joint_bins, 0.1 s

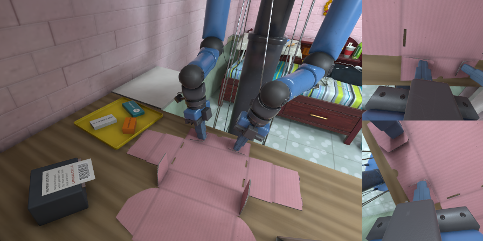R joints -3 -3 99 15 -95 -71, 419 -143 824, 0 25 -97, 97 -25 -6, 0. L joints -27 4 91 13 -88 27, 419 -13 822, 0 -26 -97, 0 -97 26, 0. Torso joints 743. Base. Camera 992 -30 1300, -77 -26 -58, -35 93 5

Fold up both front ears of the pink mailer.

128 128 128 128 128 128 0 128 128 128 128 128 128 1 128 128 128 128
